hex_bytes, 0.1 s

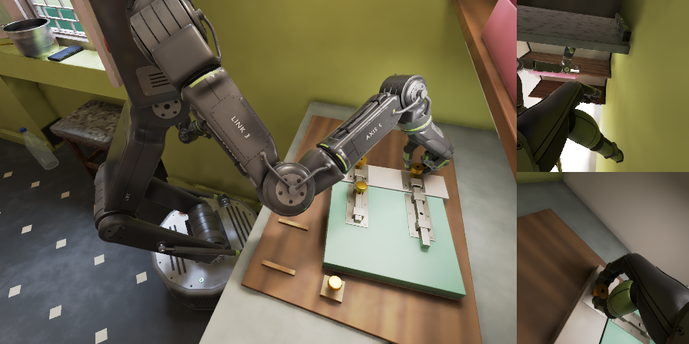R 368 471 467, -2 100 1, 98 2 -18, 19, tips 15 30 124, 23 62 125, 6 65 125, -10 41 57, -22 41 51. L -131 547 919, 47 -73 50, -76 -3 65, 96, tips 15 12 123, 21 -106 124, 4 -106 125, -13 -107 122, -28 -104 102. Base. Camera 1344, -2 72 70, 100 3 0

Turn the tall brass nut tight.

80080080080B807A77F557FF7DE8028018138027FC80E802800800800800800800800800800800800800000800800800800800800800800800800800800800800800800800800
